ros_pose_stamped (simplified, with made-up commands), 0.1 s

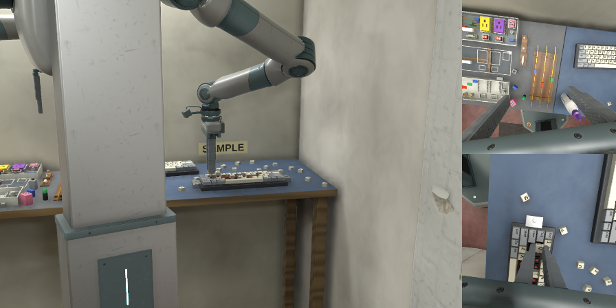R 392 -466 859, 0 0 -100, 96 -27 0, 16. L 568 -18 1073, 0 0 -100, 0 -100 0, 128. Base. Camera -1197 267 1334, 87 -44 -24, -45 -89 0
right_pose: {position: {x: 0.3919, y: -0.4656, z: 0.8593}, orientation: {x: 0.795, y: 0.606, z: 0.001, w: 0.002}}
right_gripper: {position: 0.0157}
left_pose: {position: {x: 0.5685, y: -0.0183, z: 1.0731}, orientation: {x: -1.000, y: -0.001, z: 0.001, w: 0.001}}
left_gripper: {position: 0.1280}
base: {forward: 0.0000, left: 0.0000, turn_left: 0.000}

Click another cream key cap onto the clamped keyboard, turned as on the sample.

right_pose: {position: {x: 0.3921, y: -0.4660, z: 0.8571}, orientation: {x: 0.796, y: 0.605, z: 0.001, w: 0.001}}
right_gripper: {position: 0.0098}
left_pose: {position: {x: 0.5683, y: -0.0181, z: 1.0731}, orientation: {x: -1.000, y: -0.001, z: 0.001, w: 0.000}}
base: {forward: 0.0000, left: -0.0001, turn_left: 0.000}
